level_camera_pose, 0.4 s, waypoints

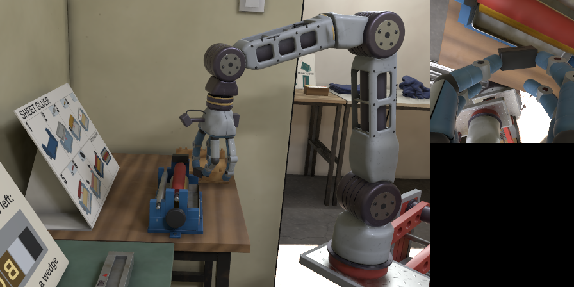R 10 328 958, -5 100 4, -45 -6 89, 37, tips 18 -7 143, 18 47 150, -18 36 147, -18 -36 147. Base. Camera 454, 1 27 96, 100 -5 0
R503582489495600504455494589037t500500500i500500500m500500500r500500500 B500500500

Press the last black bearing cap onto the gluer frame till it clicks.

R497580484490599507422488562023t500518490i500469496
